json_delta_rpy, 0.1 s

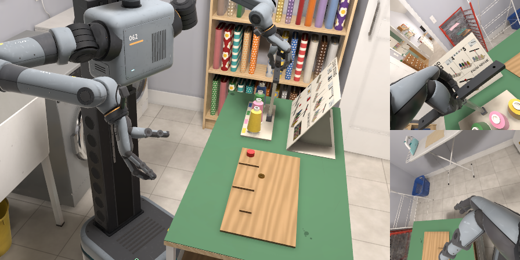R 457 -287 292, 63 62 -45, 26 -73 -64, 96, tips 17 -13 122, 29 106 123, 6 107 125, -18 107 121. L 366 504 274, -1 0 -100, -90 -44 1, 19, tips 17 -30 123, 25 -65 124, 6 -64 124, -13 -42 57. Base. Camera 1055 -880 916, -53 66 -54, 76 65 4

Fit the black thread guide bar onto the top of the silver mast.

{"left": {"position": {"x": 0.1, "y": 0.4, "z": -2.2}, "rotation": {"roll": 0.1, "pitch": -0.5, "yaw": -0.3}, "grip": 0.04}}
